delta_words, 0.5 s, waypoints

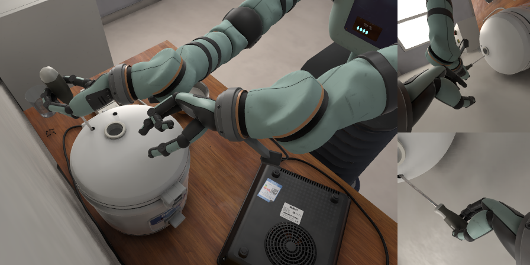R -243 385 379, -82 11 56, -54 13 -83, 23, tips 12 19 105, 19 55 105, 5 55 105. L -65 351 247, -81 47 -36, 41 0 -91, 15, tips 13 -20 104, 13 -59 105, 5 -37 62. Camera 778, 1 80 59, 100 -1 0

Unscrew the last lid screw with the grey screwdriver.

R right 5 down 2 away 6 tipnear 2 ccw 7 tipleft 1 close 15t503518496i499490497m500494498 L right 0 tipaway 0 close 1t500500500i500500500m500500500
